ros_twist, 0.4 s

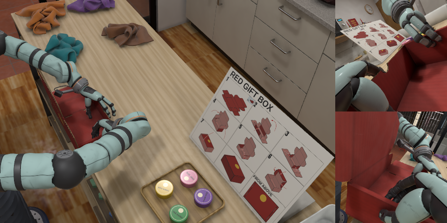R 491 -131 909, -49 11 -86, 1 99 12, 13, tips 13 29 103, 18 55 104, 4 55 103. L 552 -5 879, 0 -48 -88, -66 66 -36, 75, tips 16 5 103, 17 -76 107, 4 -90 105. Base. Camera 306 -921 1897, 34 59 -74, 87 -50 0

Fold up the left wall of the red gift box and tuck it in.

right_twist: {linear: {x: 0.025, y: 0.068, z: 0.072}, angular: {x: -0.15, y: -0.29, z: -0.40}}
right_gripper: {position: 0.028}
right_thumb: {thumb_x: -0.001, thumb_y: -0.042, thumb_z: 0.008}
right_index: {index_x: 0.000, index_y: 0.013, index_z: 0.001}
right_middle: {middle_x: 0.000, middle_y: 0.015, middle_z: 0.003}
left_twist: {linear: {x: -0.002, y: 0.001, z: 0.001}, angular: {x: 0.00, y: 0.00, z: 0.00}}
left_gripper: {position: 0.076}
left_thumb: {thumb_x: 0.000, thumb_y: 0.000, thumb_z: 0.000}
left_index: {index_x: 0.001, index_y: -0.004, index_z: -0.001}
left_middle: {middle_x: 0.000, middle_y: 0.000, middle_z: 0.000}
cmd_vel: {linear: {x: 0.000, y: 0.000}, angular: {z: 0.000}}
